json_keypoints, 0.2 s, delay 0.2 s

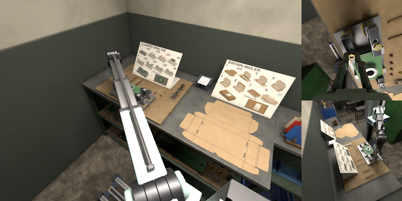R 705 -480 130, 0 0 -100, -31 -95 0, 16. Base. Camera 2 102 792, 41 -59 -70, -83 -56 0
{"arm": {"points": [705.3, -480.0, 250.5, 710.9, -463.0, 130.4, 699.6, -497.5, 130.5]}, "base": [0.0, 0.0, 0.000]}

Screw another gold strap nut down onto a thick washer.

{"arm": {"points": [704.8, -479.5, 251.3, 713.9, -455.7, 131.3, 695.6, -503.7, 131.4]}, "base": [0.1, 0.0, 0.000]}
